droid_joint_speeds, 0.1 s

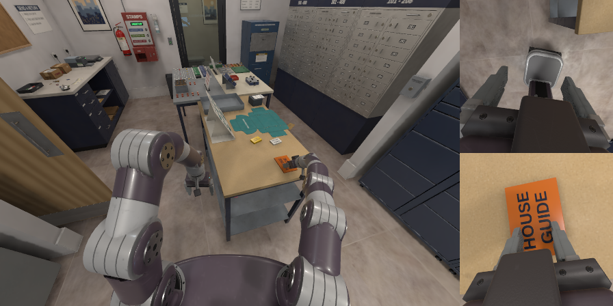R joints 24 80 15 25 39 38 -67, 703 -381 887, 57 17 -80, 28 -96 0, 49. L joints -8 17 23 105 0 35 8, 416 140 1014, 0 0 -100, 0 -100 0, 94. Torso joints 767. Base. Camera 24 1 1647, 72 1 -69, 1 -100 0

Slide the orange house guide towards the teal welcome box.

[0.06, 0.03, 0.03, -0.08, 0.08, -0.02, -0.11, 0.47, 0.01, 0.00, 0.00, 0.00, 0.01, -0.01, -0.02, 0.00, 0.002, 0.000, 0.000, 0.00]
